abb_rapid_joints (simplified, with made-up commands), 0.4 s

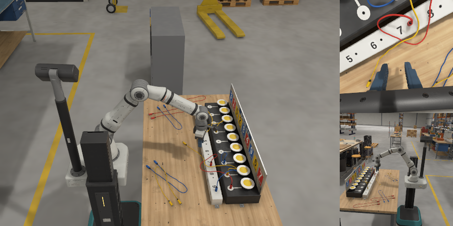R joints 93 30 89 -2 58 20, 24 -584 175, -3 -5 -100, -92 38 1, 32. Torso joints 550. Base. Camera -1343 -327 1480, 79 -4 -62, -4 -100 1
MoveAbsJ [93.0,30.1,89.3,-1.6,57.9,20.3], v10, fine, tool0;
g_MoveTo 31.5;
Set_torso [549.8];
Set_base [0.0,0.0,0.0];

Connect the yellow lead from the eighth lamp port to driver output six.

MoveAbsJ [89.5,38.9,85.8,17.1,73.5,36.7], v400, fine, tool0;
